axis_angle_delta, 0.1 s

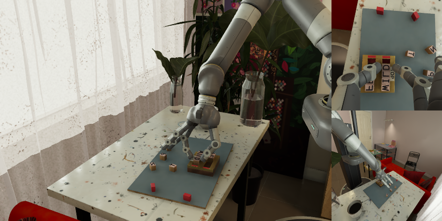R 505 18 64, 13 39 -91, 97 -22 4, 25, tips 0 -25 176, 30 115 165, 0 23 178, -30 114 166. Camera 426 984 615, 18 -91 -37, -98 -18 -2

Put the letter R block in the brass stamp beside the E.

position: 0.0 -0.1 1.2; rotation: -0.21 0.39 0.89 1.1; gripper: 2.9; thumb: 0.0 -0.3 0.0; index: 0.0 0.9 -0.8; middle: 0.0 0.3 0.0; ring: 0.0 0.9 -0.8
